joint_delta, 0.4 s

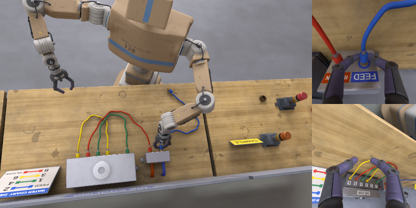R joints 118 67 -124 116 -53 6 0, 400 -334 141, 27 31 -91, -75 66 0, 31, tips 0 -24 146, 0 23 146. L joints 96 30 -114 85 -66 -14 80, 507 304 64, 31 15 -94, -42 91 0, 15, tips 0 16 145, 0 -16 146. Torso joints 557. Base. Camera 748 148 1426, -34 3 -94, -32 94 14

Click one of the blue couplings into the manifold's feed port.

R498495500496502501501500t500500500i500500500 L496492498456512512471485t500473486i500537478 B500500500
